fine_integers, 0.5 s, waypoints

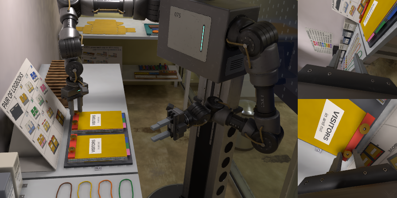R 471 -293 903, 0 -1 -100, 98 22 0, 33. L 366 113 969, 99 -6 -10, -10 1 -100, 40. Base. Camera 1024 861 1616, -57 -68 -46, -78 62 5
47131,-29294,90302,19576,24476,-37,3316,36578,11274,96871,-12469,13304,-12021,3988,0,0,0

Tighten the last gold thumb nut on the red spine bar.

47224,-29295,90289,11485,29236,-37,3315,36571,11275,96865,-12468,13282,-12024,3989,12,-6,-2
